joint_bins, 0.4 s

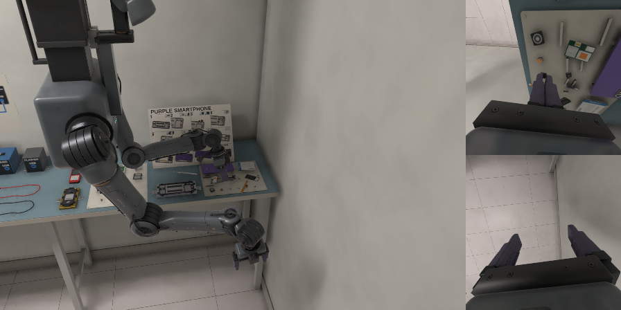R joints 18 -5 17 84 38 -99 34, 515 -317 56, 11 24 -97, 99 5 12, 94. L joints 8 -11 10 93 -27 -88 7, 519 172 59, 23 -19 -96, 21 97 -14, 6. Torso joints 561. Base. Camera 239 -1137 1106, 19 80 -56, 98 -21 3

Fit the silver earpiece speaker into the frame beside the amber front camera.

128 128 128 128 128 128 128 255 105 146 92 155 185 109 212 18 128 128 128 128
